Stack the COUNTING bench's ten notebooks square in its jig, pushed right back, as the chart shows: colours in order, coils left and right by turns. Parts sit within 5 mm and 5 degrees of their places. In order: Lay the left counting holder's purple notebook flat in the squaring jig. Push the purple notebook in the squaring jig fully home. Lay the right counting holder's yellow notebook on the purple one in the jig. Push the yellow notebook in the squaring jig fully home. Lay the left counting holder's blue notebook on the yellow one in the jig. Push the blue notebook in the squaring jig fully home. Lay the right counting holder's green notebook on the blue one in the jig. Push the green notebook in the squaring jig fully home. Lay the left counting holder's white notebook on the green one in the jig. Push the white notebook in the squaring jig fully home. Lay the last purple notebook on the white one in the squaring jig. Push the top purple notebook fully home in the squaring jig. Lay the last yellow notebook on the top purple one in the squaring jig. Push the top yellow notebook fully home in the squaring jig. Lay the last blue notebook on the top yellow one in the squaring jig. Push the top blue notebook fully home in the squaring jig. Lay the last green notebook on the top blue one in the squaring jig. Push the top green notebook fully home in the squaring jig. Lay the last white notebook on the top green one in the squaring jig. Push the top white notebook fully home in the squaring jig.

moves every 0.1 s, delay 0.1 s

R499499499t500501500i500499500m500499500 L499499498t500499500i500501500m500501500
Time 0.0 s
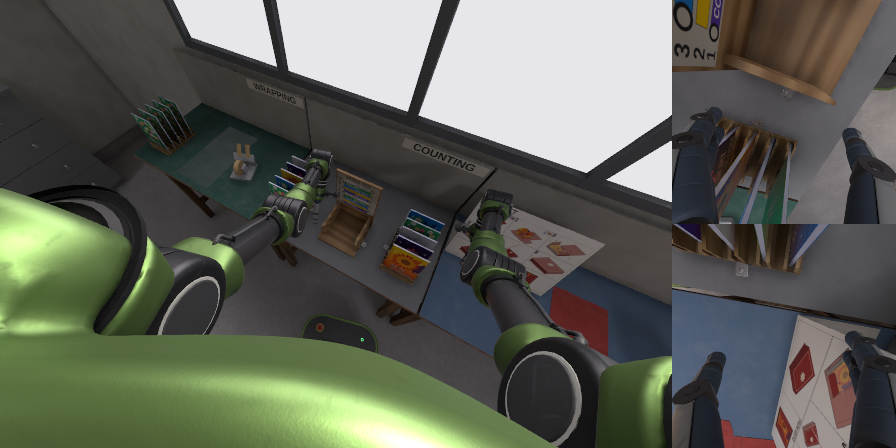C562 R636713341500600500525500597126t500425646i512574647m488574647e596629288 L488713388500600500475500403126t500575645i512426647m488426647e472627326

R499499499502500499500t500509500i500491500m500491500 L499499500503500499500t500491500i500509500m500509500
R500498500506500496500t500512500i500488500m500488500 L500500501507500498500t500488500i500512500m500512500
R500495500512499492500t500511500i500489500m500489500 L500497502515500496500t500489500i500511500m500511500
R499489499518499488500t500510499i500490499m500490499 L499491499522500494500t500489500i500511500m500511500
R498482497523498486500t500511500i500489500m500489500 L499483496528500493500t500489500i500511500m500511500
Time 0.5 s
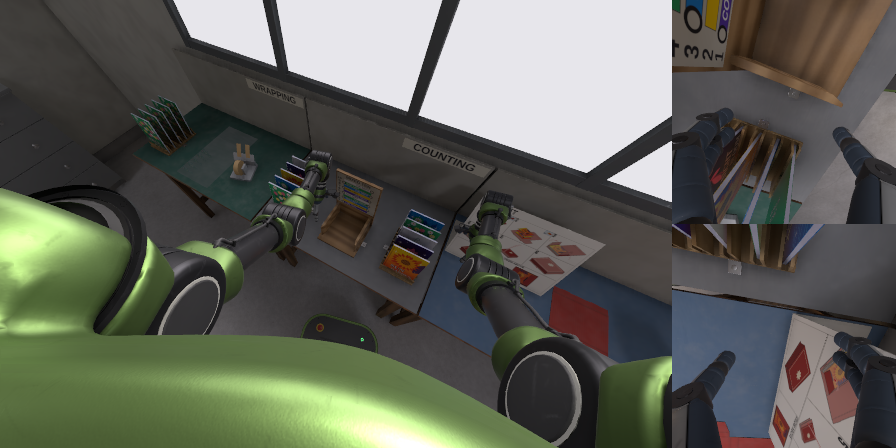C562 R636713341505600507525492597107t500437646i512561647m488561647e594633284 L488713389502600508475509404107t500563646i512438647m488438647e471631321

R497469495527498483500t500511500i500489500m500489500 L498469493532500492500t500489500i500511500m500511500
R496456493529498482500t500512500i500488500m500488500 L497454491536500491500t500489500i500511500m500511500
R496442493529499481500t500511500i500489500m500489500 L497438492536500491500t500489500i500511500m500511500
R496430494527499483500t500511500i500489500m500489500 L497426493534500491500t500489500i500511500m500511500
R496423496525500484500t500511500i500488500m500488500 L498418495530501492500t500489500i500511500m500511500
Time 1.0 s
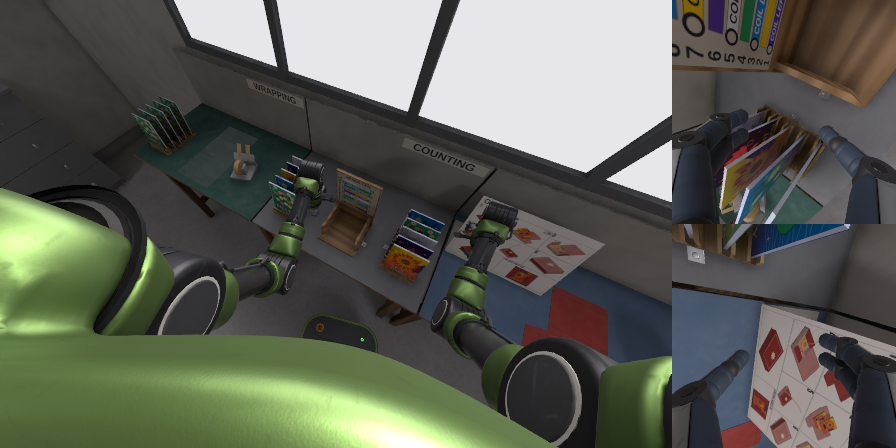C562 R636699341525588541517454587073t500454646i512544647m488544647e580648263 L488699388513586550478551417074t500546646i512455647m488455647e464649294

R496420497523500486500t500512500i500488500m500488500 L499417496526502493500t500489500i500512500m500512500
R491424496521500488500t500512500i500488500m500488500 L502423499523508496500t500488500i500512500m500512500
R482431494520500490500t500512500i500488500m500488500 L505434502519516500500t500488500i500512500m500512500
R467445489519499492500t500512500i500488500m500488500 L508450506515528506500t500487500i500513500m500513500
R451460484519499495500t500507498i500495499m500495499 L511466509512539512500t500494498i500505499m500505499
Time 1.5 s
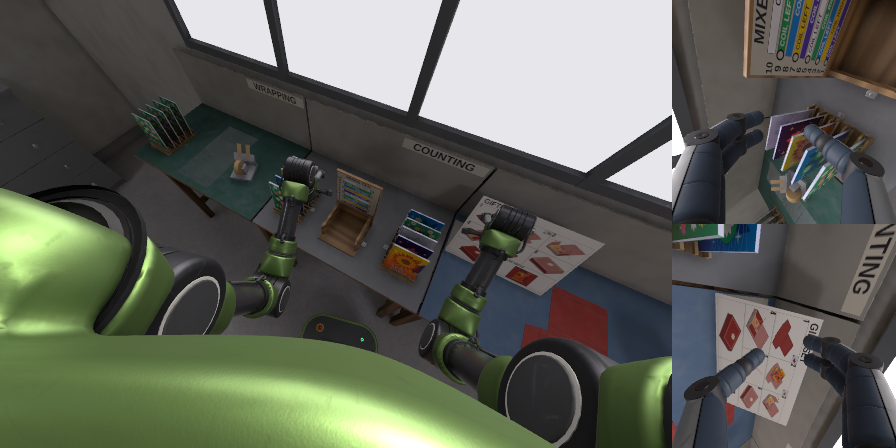C562 R633669340539566564506429570039t500471646i512527647m488527647e572653250 L489669388524565572475576440041t500529646i512472647m488472647e460653281

R438475480519498497500t500502500i500498500m500498500 L514478511509547516500t500498500i500502500m500502500
R429487477520497499500t500505499i500496499m500496499 L516485512507552519500t500494499i500504499m500504499
R424495475520496500500t500515496i500488497m500488497 L517488512506554521500t500484495i500513497m500513497
R423500472520496502500t500501500i500499500m500499500 L517488512506555522500t500498500i500503500m500503500
R423502471519495503500t500497501i500501501m500501501 L518488511507556523500
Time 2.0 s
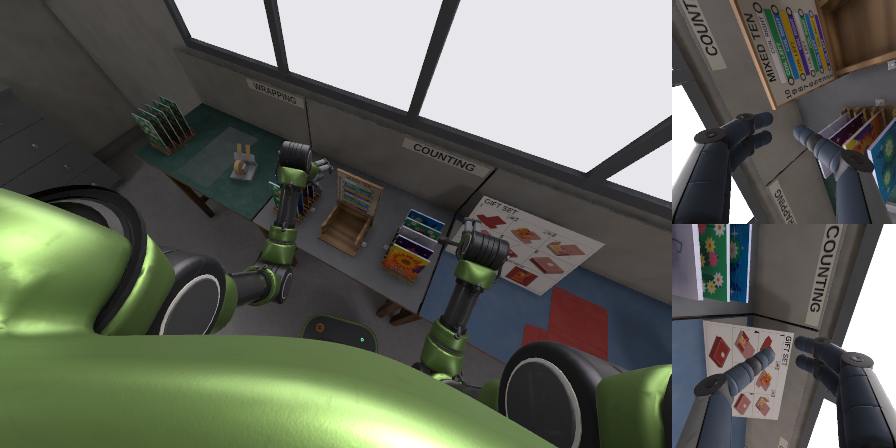C562 R609661333539546580502413550016t500484643i512517645m488517645e559654227 L496661393552566555432570480016t500516643i512482645m488482645e462650289

R424502470519493504500 L518488511506556523500
R428502470519492505500t500497501 L519488511506556523500t500503501
R435502471518491505500 L519488511506555523500
R448502476514492505500 L519488510506555523500
R461501482510494504500 L519487510506555523500
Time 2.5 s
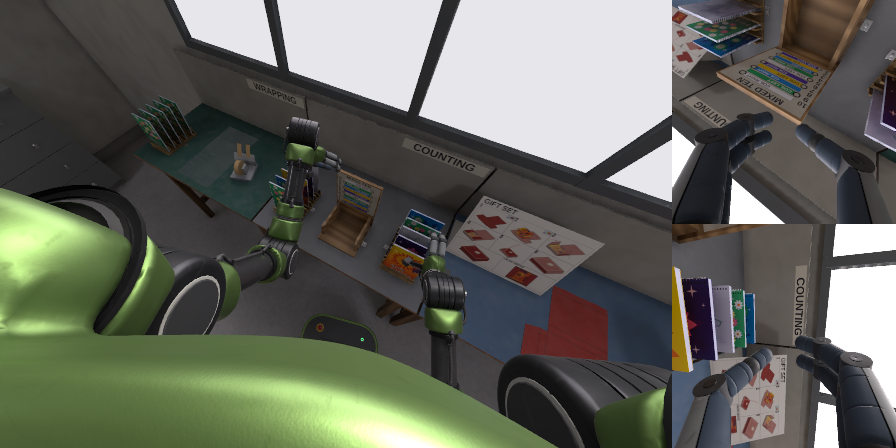C562 R580661323530527592503404527025t500478645i512521647m488521647e559645194 L504657397557580518422546543025t500521645i512480646m488480646e466644304

R476500488507496503500 L519487510507556523500
L519487511507556524500
L520487510507555524500
L519487510506555524500
R499500499 L519488508506552523500
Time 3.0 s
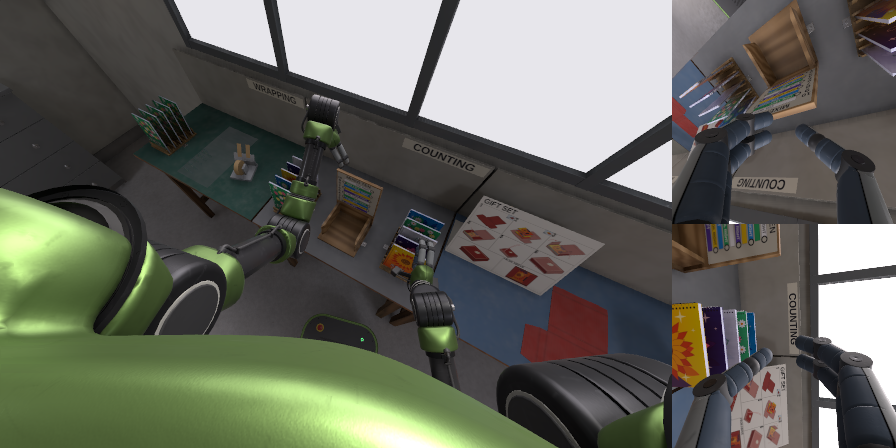C562 R572661319525521595506402520025t500478645i512521647m488521647e567640184 L511653400531595490464521591025t500521645i512480646m488480646e473636316

R499500499 L517489508506548521500
L514491506505539517500
L510493504504529512500
L506495502502518507500
hold
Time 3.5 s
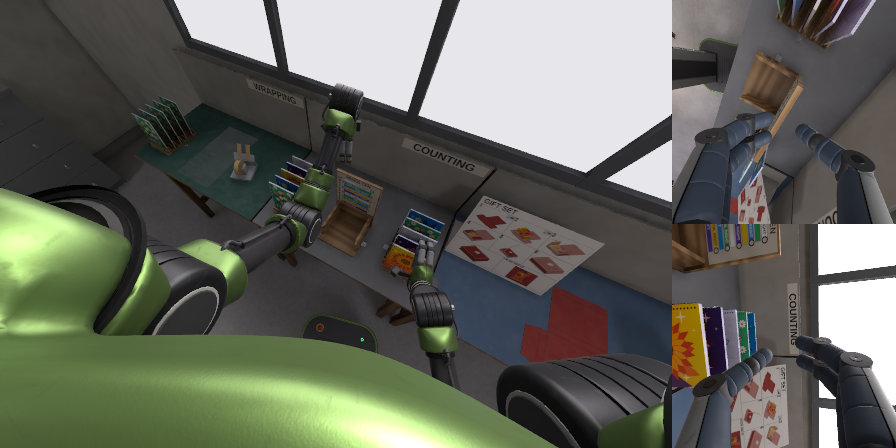C562 R572662319525521595506402520025t500478645i512521647m488521647e567640184 L516649403500599488514512598025t500521645i512480646m488480646e481629321

hold
hold
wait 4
R499499498 L498499497
hold
hold
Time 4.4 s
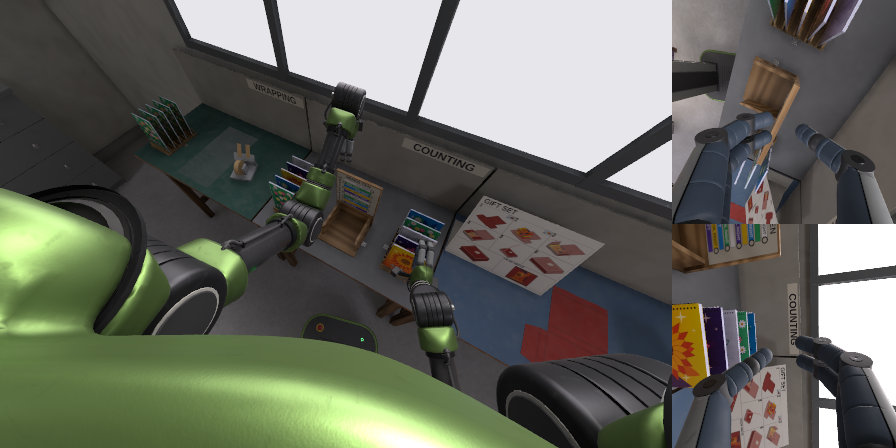C562 R572662319525521595506402520025t500478645i512521647m488521647e567640184 L516649404497599488519512597025t500521645i512480646m488480646e482628322

hold
R499499499
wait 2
B500501500
B500506498
B500514495
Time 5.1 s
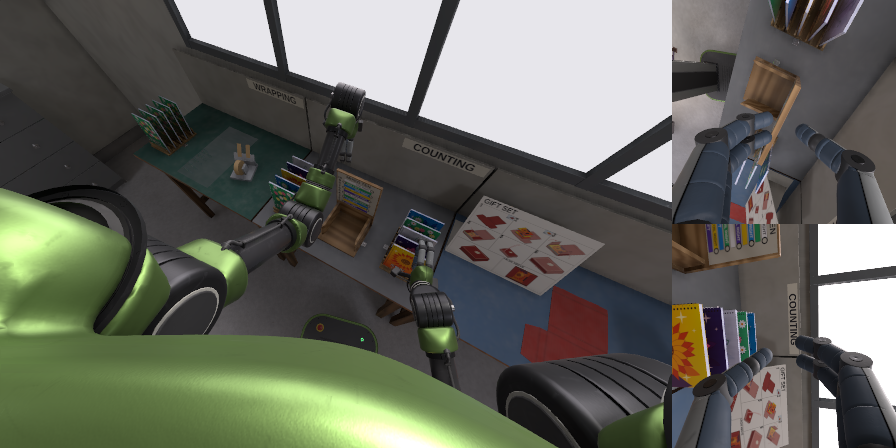C562 R572661319525521595506402520025t500478645i512521647m488521647e567640184 L516649403497599488519512597025t500521645i512480646m488480646e482629322

B500524491
L495500500500500500500 B500534488
B500543485
B500550482
B501556479
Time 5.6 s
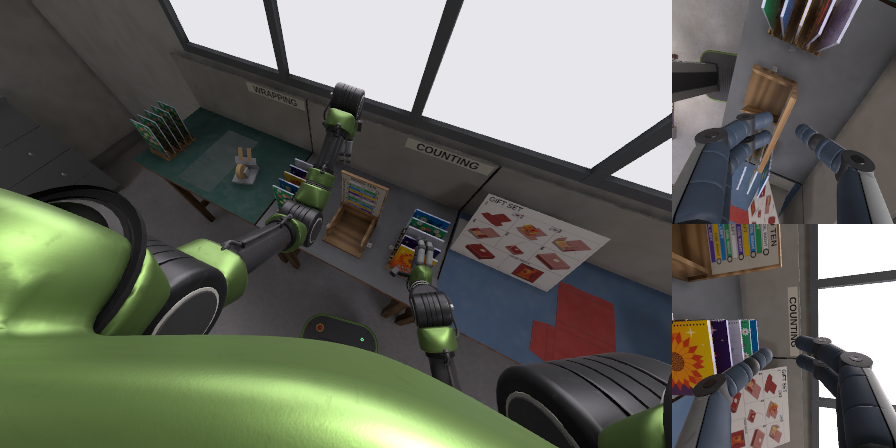C562 R571661319525521595506402520025t500478645i512521647m488521647e566640185 L515649403497599488519512597025t500521645i512480646m488480646e480629322

B501561477
B501565476
B501568475
B501570475
B501570475
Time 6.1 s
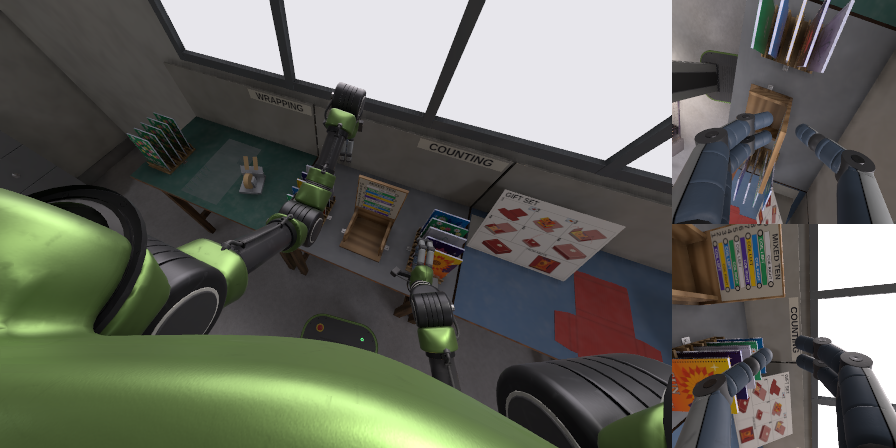C562 R572661319525521595506402520025t500478645i512521647m488521647e567640184 L516649403497599488519512597025t500521645i512480646m488480646e482629322

B501569475
B501567475
B501563477
B501558479
B500552481
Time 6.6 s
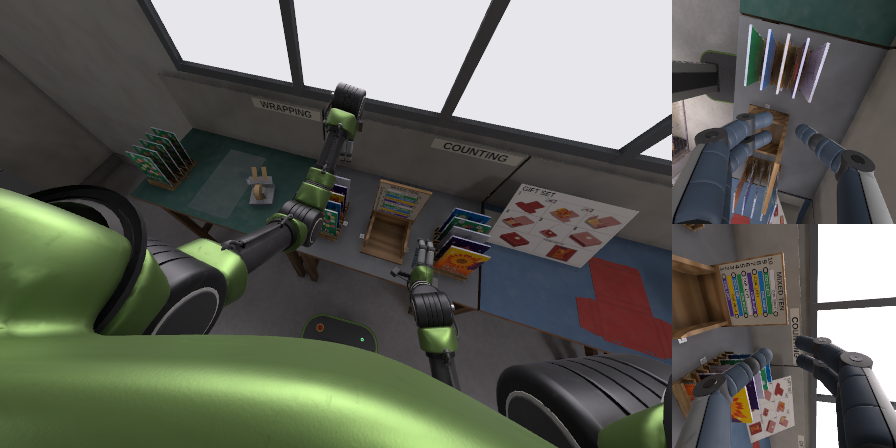C562 R572661319525521595505402520025t500478645i512521647m488521647e568640184 L516649403497599488519512597025t500521645i512480646m488480646e483629322

B500546483
B500538486
B500529489
B500519493
B500510496
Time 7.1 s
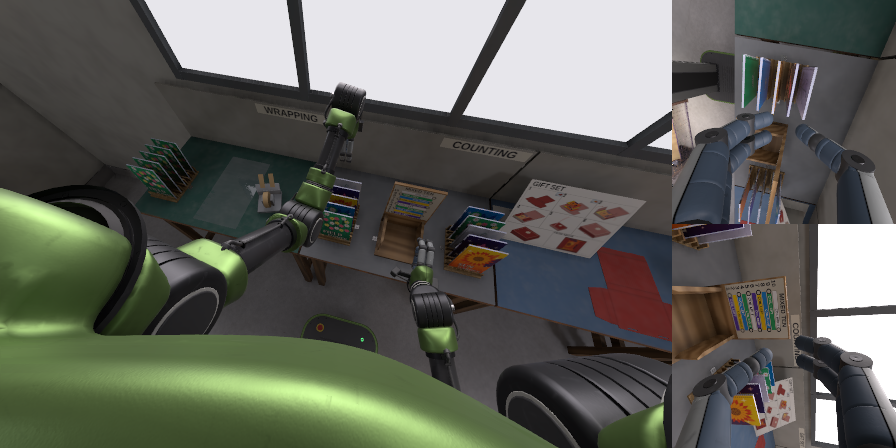C562 R573661319525521595505402520025t500478645i512521647m488521647e569640183 L517649403497599488519512597025t500521645i512480646m488480646e484629321

hold
hold
hold
hold
hold
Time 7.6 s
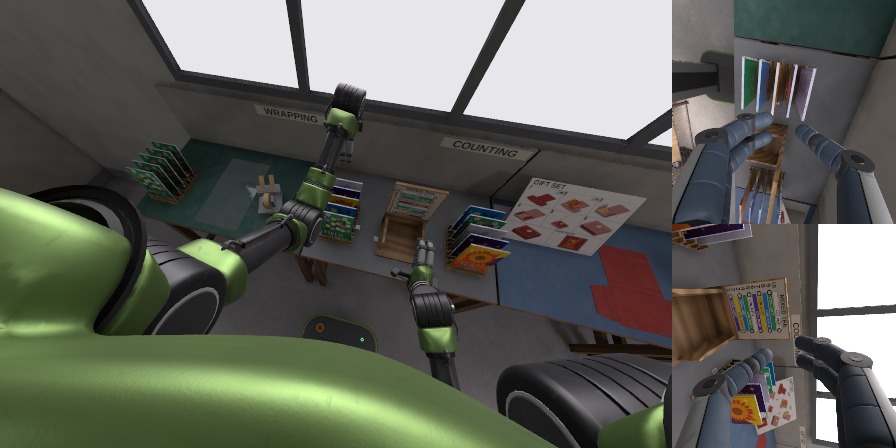C562 R572661319525521595506402520025t500478645i512521647m488521647e567640184 L516649403497599488519512597025t500521645i512480646m488480646e482629322

hold
R498502499 L498502499
R499508499e500509501 L500507499e500507501
R500516499e500518501 L500516499e500516501
R500525499e499526501 L500525499e500525500
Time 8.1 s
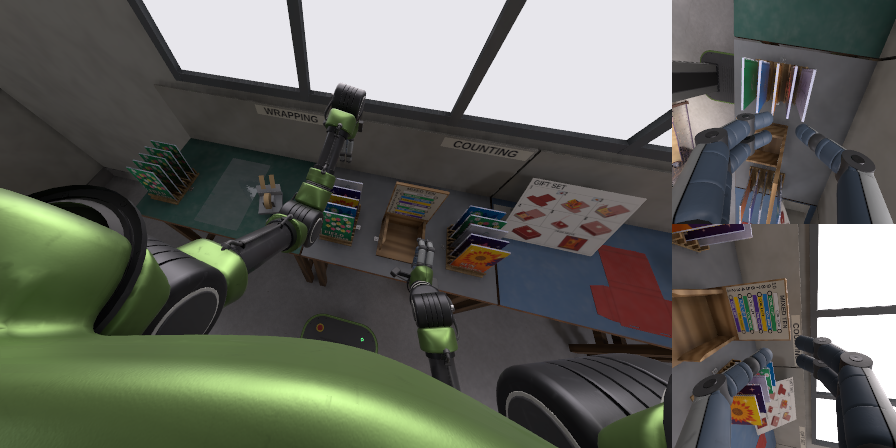C562 R572662319525521595506402520025t500478645i512521647m488521647e568640184 L516649403497599488519512597025t500521645i512480646m488480646e482629321

R500532499e499529501 L500533499e499530499
R499534499e499530500 L499534499e499531499
R499532499e499530500 L499532499e500530499
R499530499e500530501 L499529499e500529500
R499529499e499530501 L499528499e500529500
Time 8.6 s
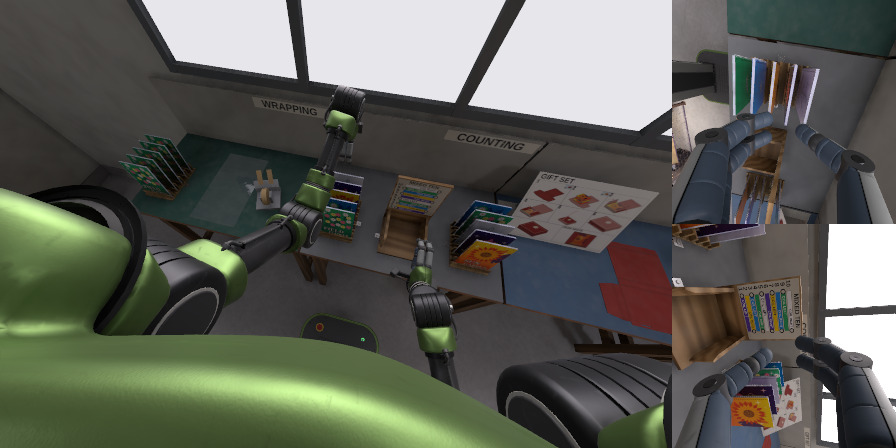C562 R572663319525521595506402520025t500478645i512521647m488521647e567639184 L516651403497599488519512597025t500521645i512480646m488480646e482629321

R500528499e499530501 L500527499e500529501
R500528499e499530501 L500528499e500529501
R500526499e499530501 L499526499e501528501
R499521499e500529501 L499521499e501525502
hold
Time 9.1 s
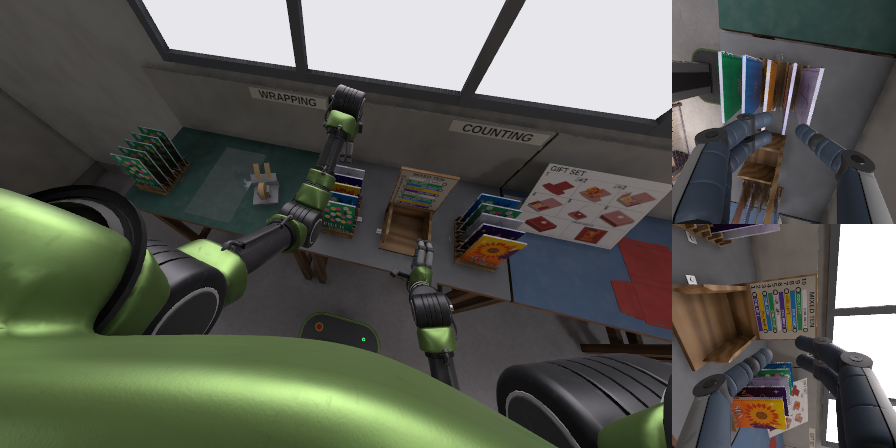C562 R572663319525521595506402520025t500478645i512521647m488521647e567640184 L516650403497599488519512597025t500521645i512480646m488480646e482629321

hold
hold
hold
L499501498
L499507499
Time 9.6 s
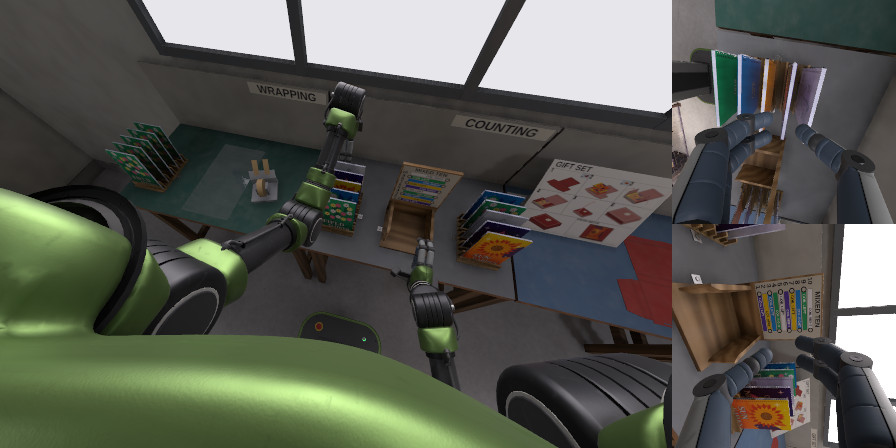C562 R572661319525521595506402520025t500478645i512521647m488521647e567640184 L516649403497599488519512597025t500521645i512480646m488480646e482629322

L498515499
L497527500500501500500
L496535500
L496535500
L497530499500501500500
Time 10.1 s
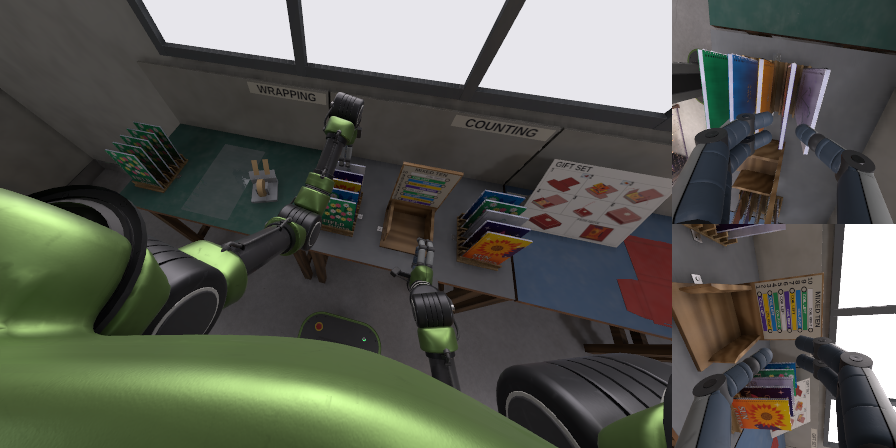C562 R572661319525521595506402520025t500478645i512521647m488521647e567640184 L515657403497599488520512597025t500521645i512480646m488480646e481630320

L498519499
hold
hold
L499501499
hold
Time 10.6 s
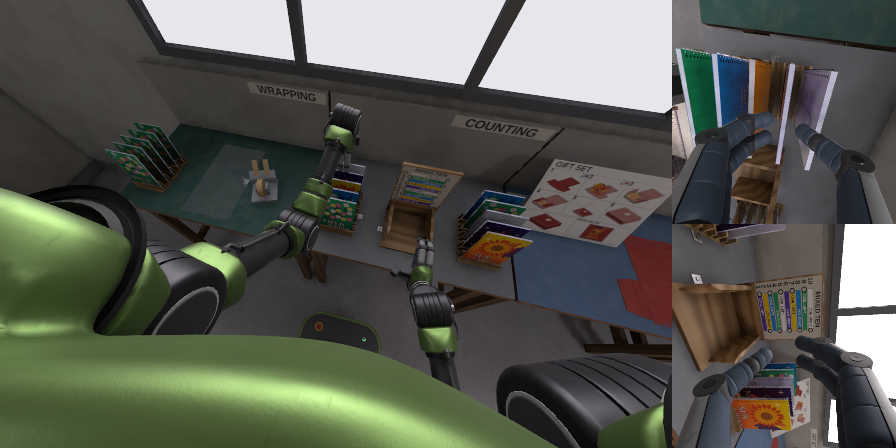C562 R572661319525521595506402520025t500478645i512521647m488521647e567640184 L515663404497599488521513597025t500521645i512480646m488480646e480632318

hold
R499500505500496498500t500498500i500502500m500502500 L498509498500500499500t500496500i500504500m500504500
R499501513500491496500 L497518497i500505500m500505500
R499502527501482492500t500498500i500502500m500502500 L497524497t500495500
R500503539501473488500 L497522497t500495500i500505500m500505500
R501503548503464485500 L498517498t500496500i500505500m500505500
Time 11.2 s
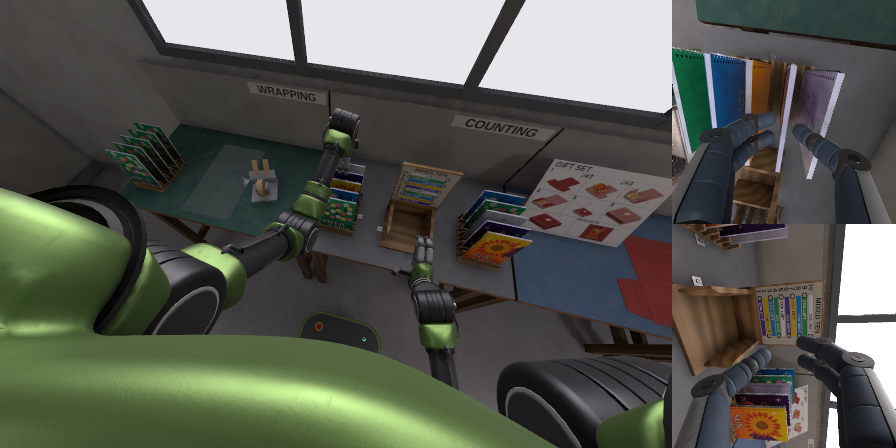C562 R571662323518520596501402520029t500477645i512522647m488522647e563641186 L514668403497599488521513597017t500518645i512483647m488484647e479634317

R503501551505457483500 L499512498t500495500i500505500m500505500
R505495541510454484500 L500508498t500495500i500505500m500505500
R506488527515452486500 L500505498i500505500m500505500
R506479504520452490500 L500503498t500495500i500505500m500505500
R503470485525454493500 L500502498t500499500i500501500m500501500
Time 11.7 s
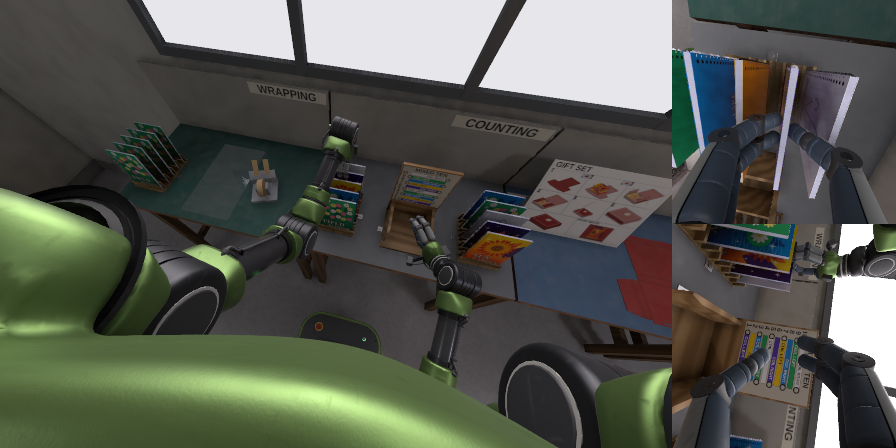C562 R572662340469513594474404505030t500476645i512523647m488523647e552650209 L514673402498599488521513597005t500511646i512490647m488489647e478635315

R497465473528458497500 Lt500489495i500508496m500508496
R490464469529463499500 L499499499500500499500t500478487i500517491m500517491
R487470474524471501500 L499492499t500470480i500524487m500525486
R486478482518479501500 L499483500
R489487489511487501500 L499466500500500498500t500472482
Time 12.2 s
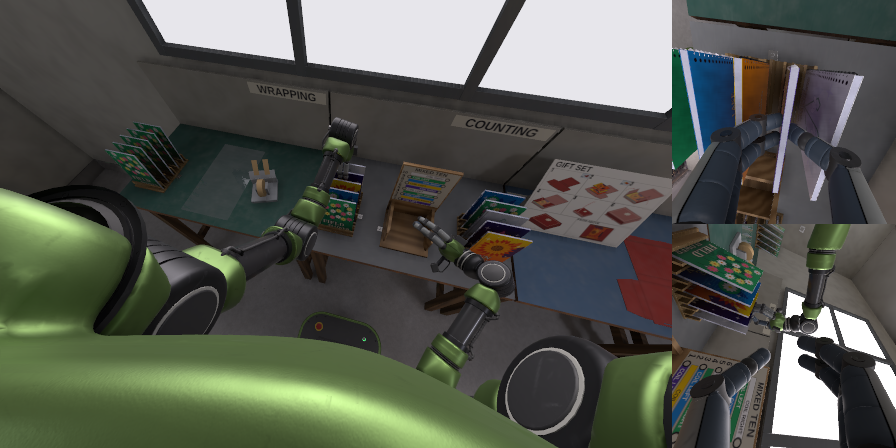C562 R569650332425489565479411460030t500476645i512523647m488523647e552653223 L514673402498599488521513597001t500509644i512492646m488491646e478635315

L499450500499499496500
R497497497 L498432501497498490500
L498421502494496483500
L496414505491494474500
L495413507487492467500
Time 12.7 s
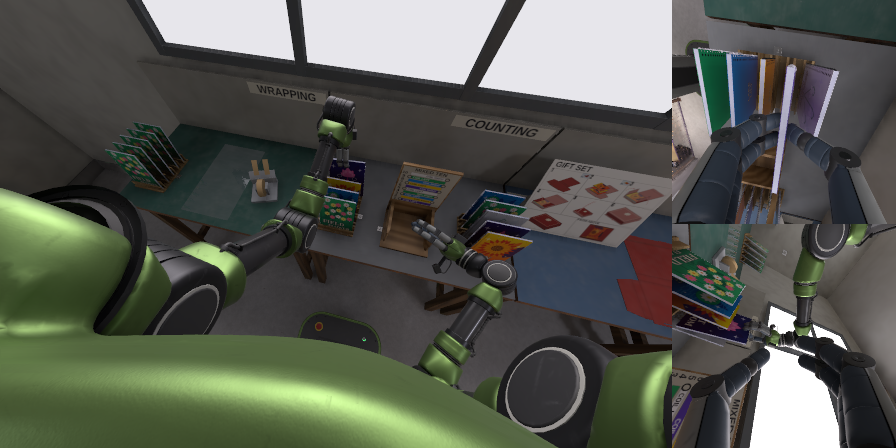C562 R566647329418482555485415449030t500476645i512523647m488523647e553654225 L514654403507599485520513597000t500508644i512491646m488491646e478631320

L494419505481490463500
L493428501474489461500
L494449488466491462500t500474484i500524487
L496473474458493464500
L501502458452498468500
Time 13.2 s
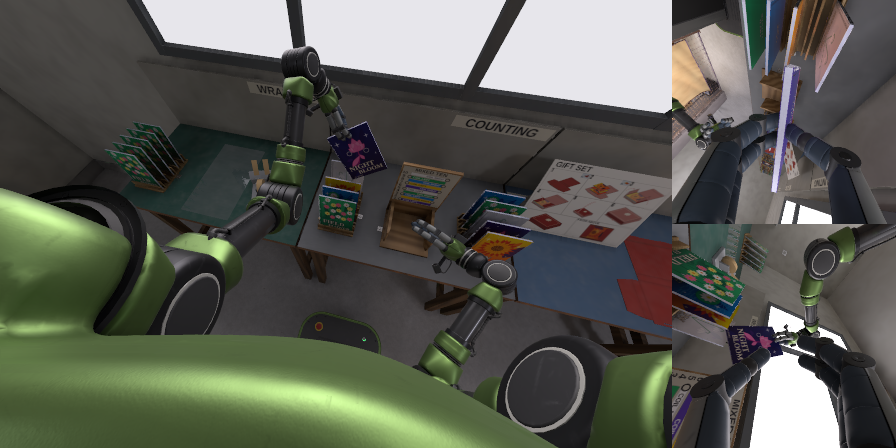C562 R567647329418482555485415449030t500476645i512523647m488523647e554654224 L514625403552578466517530594000t500508644i512491646m488491646e468621333

L505525446449502472500
L510543439448505476500
L514553436448506478500
L516554438451506480500
L516551443456506482500
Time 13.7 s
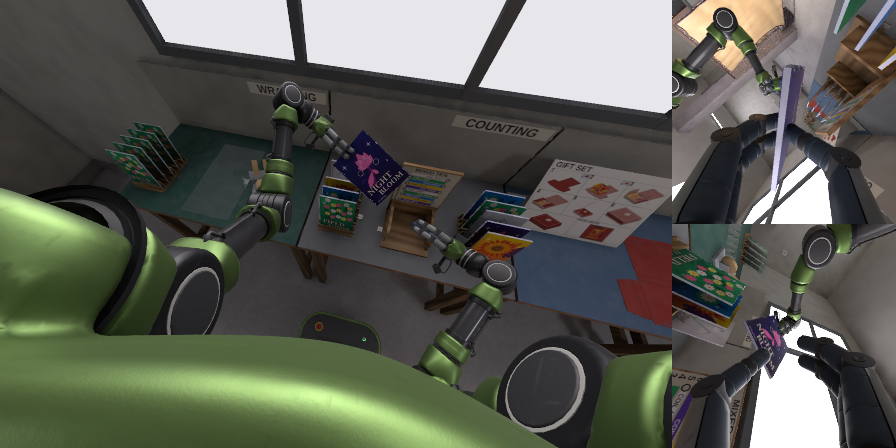C562 R567646329418482555484415449030t500476645i512523647m488523647e554654224 L517632384571519432537572559000t500508644i512491646m488491647e462628327

L514540454466505486500i500525486m500526486
L510529467476503491500
L506517480487502495500
hold
L501503495
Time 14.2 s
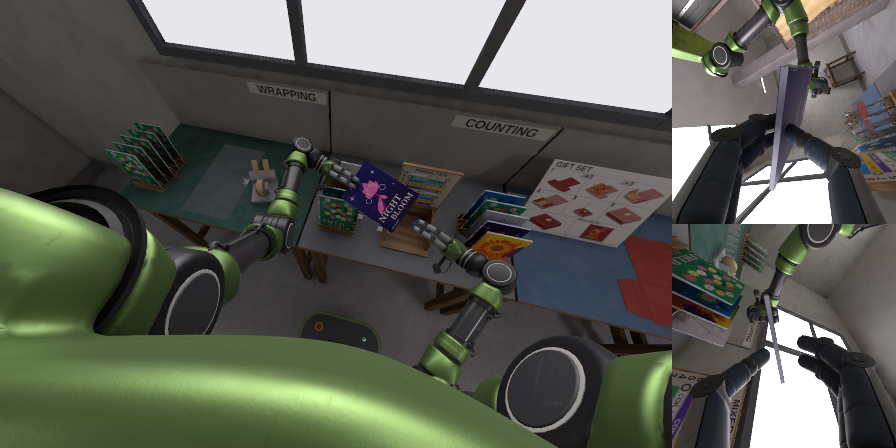C562 R567647329418482555485415449030t500476645i512523647m488523647e554654225 L522646367566475429553582520000t500507643i512491647m488490647e463636317

L500500498499500499500t500476486m500527485
L500499498
hold
hold
hold
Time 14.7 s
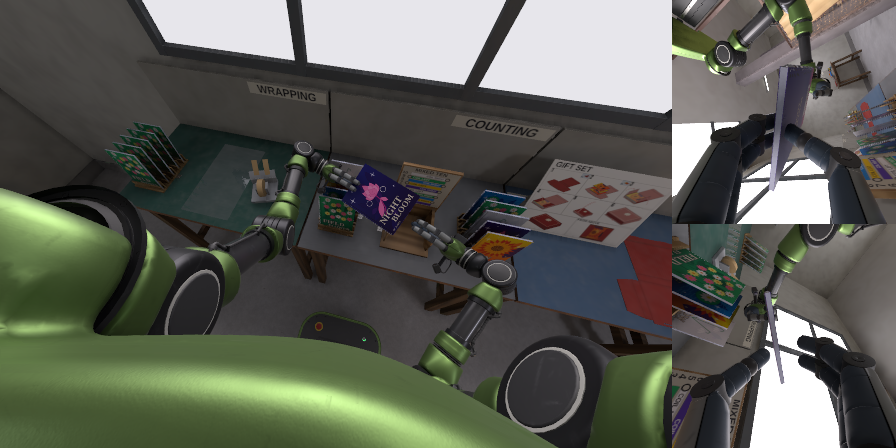C562 R567647329418482555485415449030t500476645i512523647m488523647e554654225 L522647366566472430554582518000t500507643i512491647m488490647e463637317

L500499499
L501499499
Li500526485m500527484
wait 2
R492500507502499500500t500503500i500496500m500496500
R484501515503499500500t500505500i500494500m500494500
R478502521503499500500
R477501521503499500500t500505500i500494500m500494500
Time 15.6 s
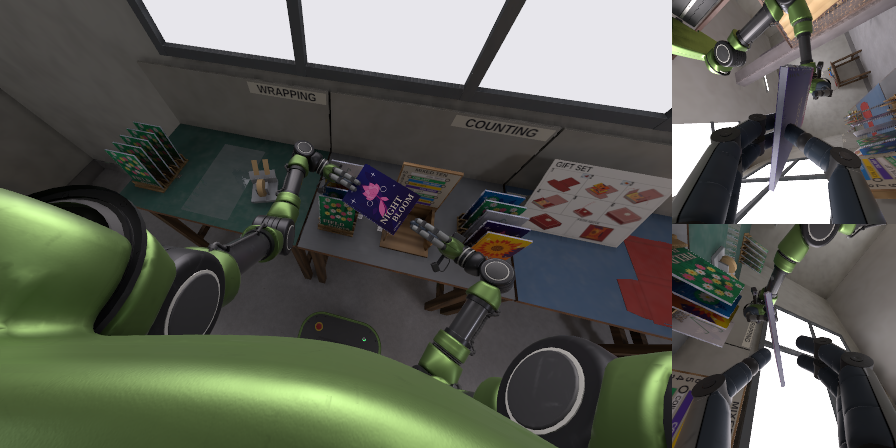C562 R565647331418482554485416448025t500478645i512520647m488520647e554654225 L522647366566472430554582518000t500507643i512491647m488490647e463637317

R480501517t500505500i500494500m500494500
R484500512t500505500i500494500m500494500 Lt500477487
R489500507t500505500i500494500m500494500
R493499504t500505500i500494500m500494500
Rt500505500i500494500m500494500
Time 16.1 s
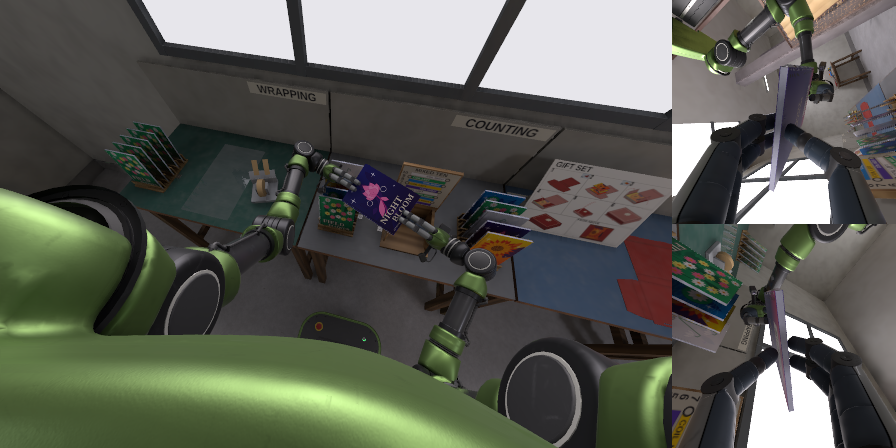C562 R558647338417480553486417446009t500486645i512512647m488512647e557654225 L522647366566472430554582518000t500508643i512491647m488490647e463637317

Rt500505500i500494500m500494500
Rt500506497i500495497m500494497
Rt500517490i500486492m500486492
Rt500527483i500478487m500478487
Rt500529481i500476486m500476486 Lt500477488i500527484m500528483
Rt500527483 Lt500483491i500521489m500522488
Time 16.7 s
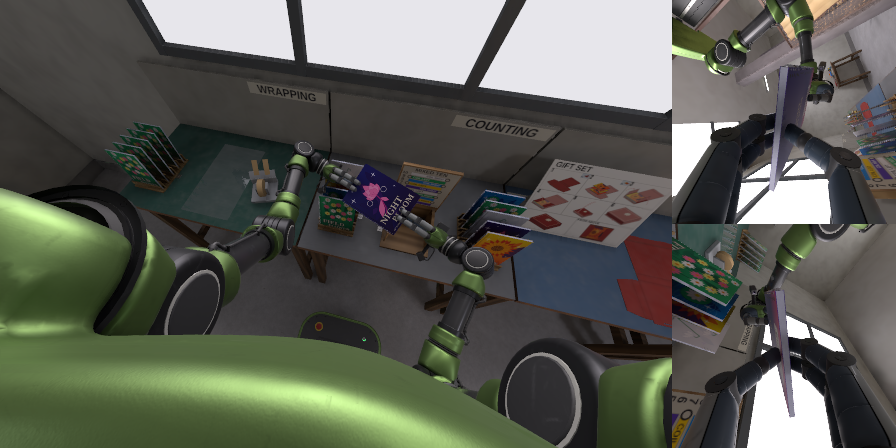C562 R557647338417480553485417446000t500491644i512508646m488508646e557654225 L522647366566472430554582518000t500508643i512491647m488490647e463637317

Lt500494498i500507497m500508497
Lt500501500i500499500m500499500
Lt500502500i500498500m500498500
Lt500503500i500497500m500497500
Lt500503500i500496500m500496500
Lt500511501i500491500m500491500
Lt500513501m500492499
Lt500513501m500495499
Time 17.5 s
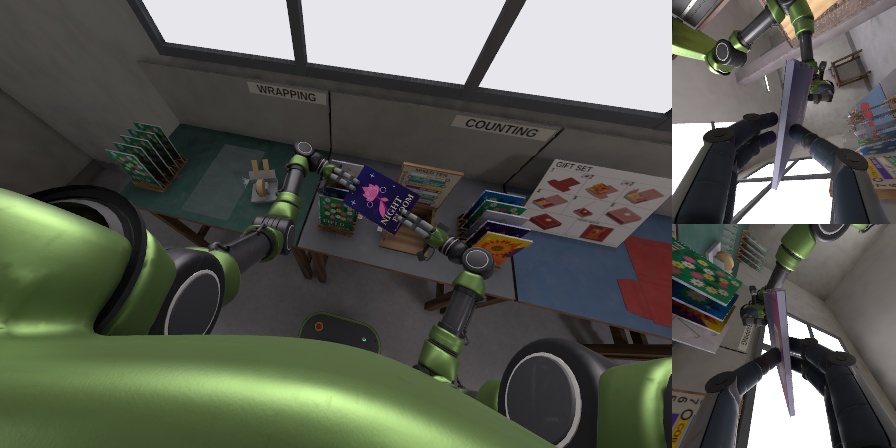C562 R557647338417480553485417446000t500491644i512508646m488508646e557654225 L522647366566472430554582518017t500517645i512483647m488483647e463637317

Lt500506501
Lt500500501
L499499499
L497499501t500497500
R503499496499501500500 L494499503
R507498493496503499500 L490498507501500501500
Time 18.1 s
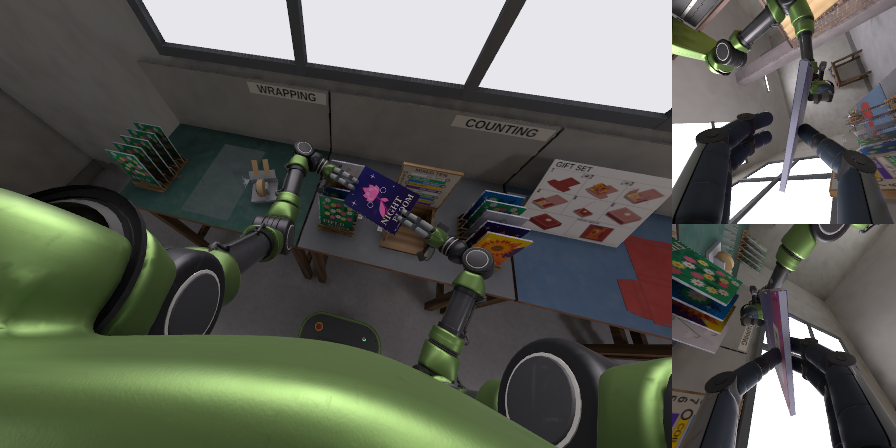C562 R557647338417480553485417446000t500491643i512508646m488508646e557654225 L522647366566472430554582518027t500524646i512479647m488480646e463637317

R514496488489507499500 L484495515505502503500
R518494484481511498500 L479491523510503506500
R519492483472518498500 L478487528519506512500
R518493484466525497500t500526485m500475486 L480486529528508517500t500498499
R512498487465532499500 L485489525536510523500t500499500
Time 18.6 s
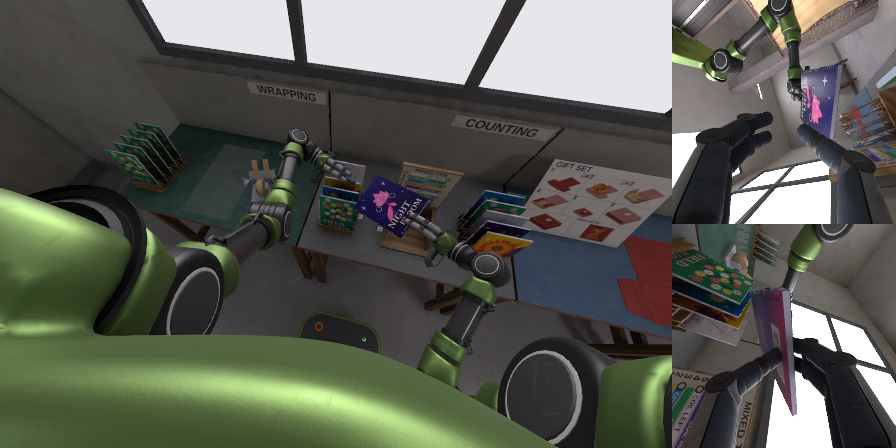C562 R562646334425495566478408467000t500491643i512508646m488508647e554653222 L516645374564486425549583526026t500523646i512479647m488480646e462631324

R508504488468537501500 L489493520542510526500
R503515487475543505500 L493500514545510528500
R502524484483547507500 L496505509546510528500
R503533478491549509500t500524486i500475486m500474485 L498510505546511528500
R506539472498549509500 L498512502545511528500
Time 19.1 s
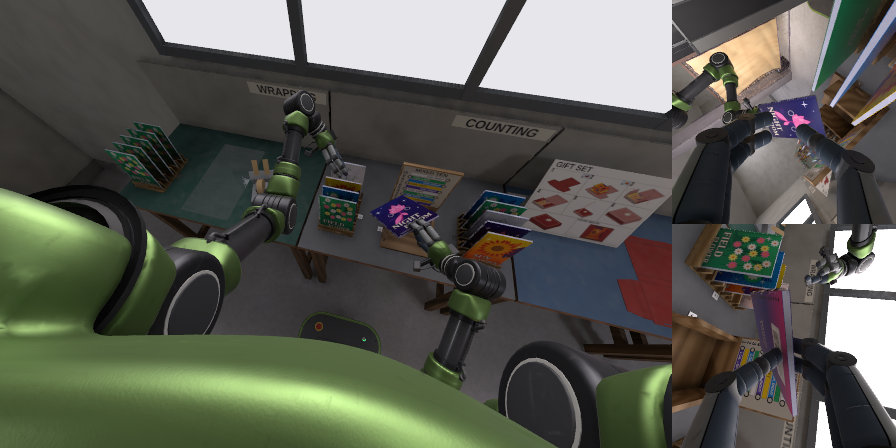C562 R566651330467524591479404517000t500491643i512508646m488508647e551650208 L512646381548549427528570566025t500522646i512479647m488480646e466627328

R509542469502545509500 L499513500545511528500
R510543469504540509500 L499514499544510528500
R508536475504531508500 L499518498541509527500
R506528481504522506500 L499521497537508524500
R503516489503513504500 L498525496528507519500
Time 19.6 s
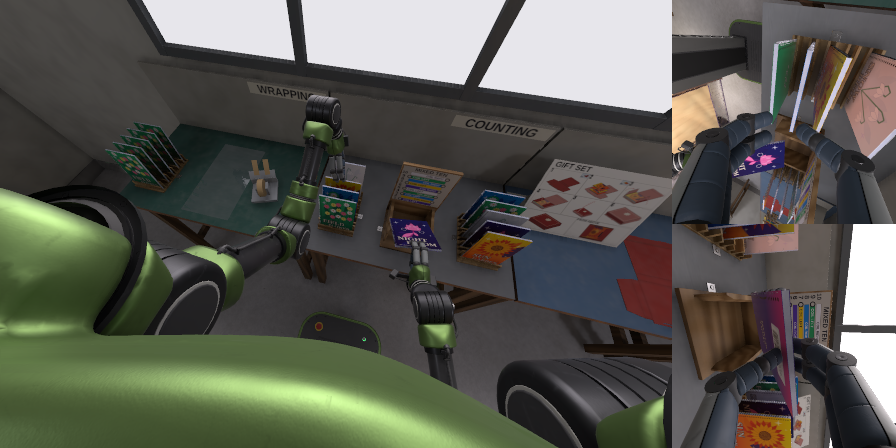C562 R570667321517522596501402522000t500491643i512508646m488508647e563640185 L510653383513593467520530593025t500522646i512479647m488480646e473636316

L497526495520505513500
L497524495
R499500499500501500500 L497519496
R499500499 L499512498
hold
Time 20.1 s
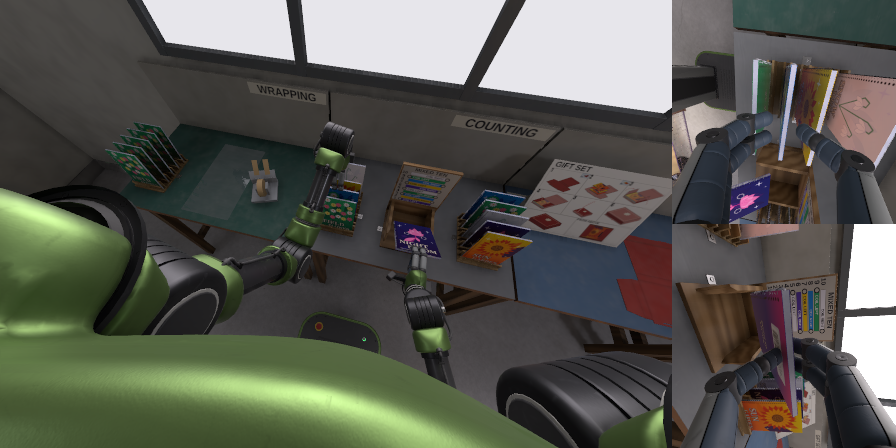C562 R571670319524521595505402520000t500491643i512508646m488508647e569639184 L509662382497599488522512597025t500522646i512479647m488480646e474644302

hold
R500499499
Rt500524487i500474485m500473484 L499500498
hold
hold
R499504499501501499500
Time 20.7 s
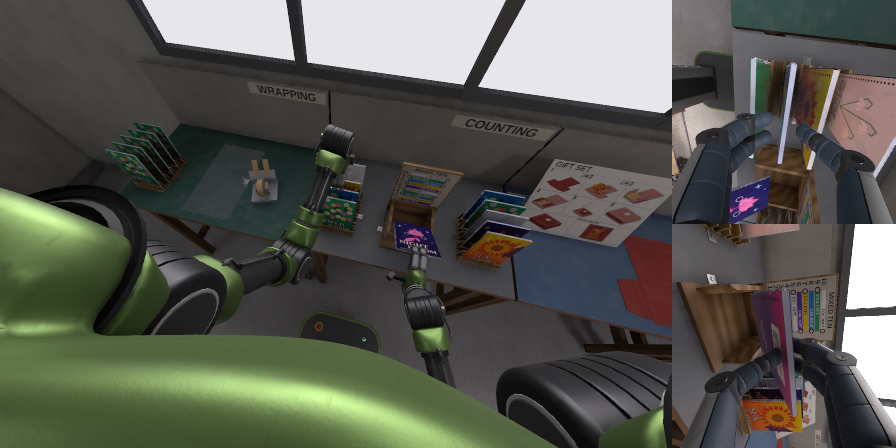C562 R571670319525521595505402520000t500491643i512508646m488508647e569639184 L509663382497599488522512597025t500522646i512479647m488480646e474644301

R498510500500502498500
R498523501
R499535502
R500547503500501500500
R501553505498501501500
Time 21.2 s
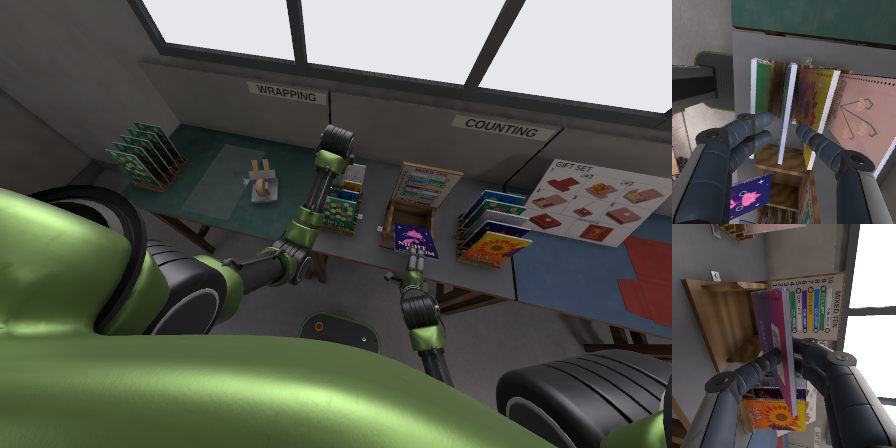C562 R570675319526521594504402520000t500491643i512508646m488508647e571640185 L509663382497599488522512597025t500522646i512479647m488480646e474644301

R501554509495500502500
R501551513492500503500
R502548517489500504500t500523488
R502544520486500505500
R503539521483500505500
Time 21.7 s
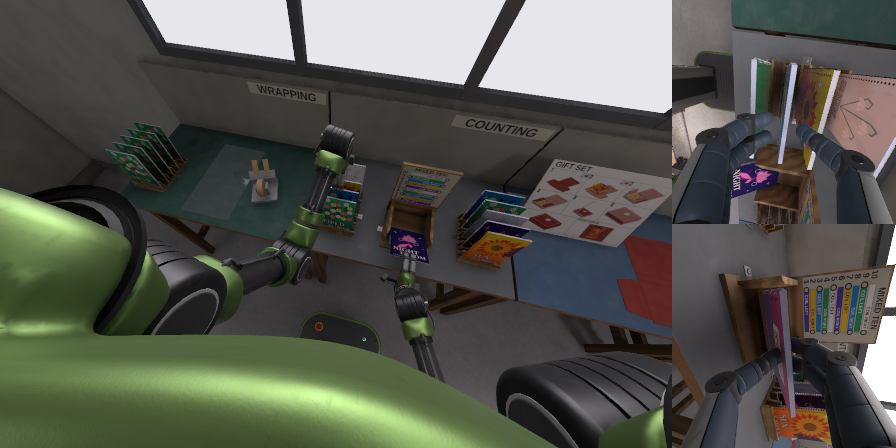C562 R571697323526528592507404527000t500490644i512508646m488508646e567645193 L509663382497599488522512597025t500522646i512479647m488480646e474644301

R502534521481500506500t500526486i500476486m500475485
R502525517482500505500
R501517512486500505500t500528484i500478488m500478487
R500509507491500503500
Ri500480489m500479488
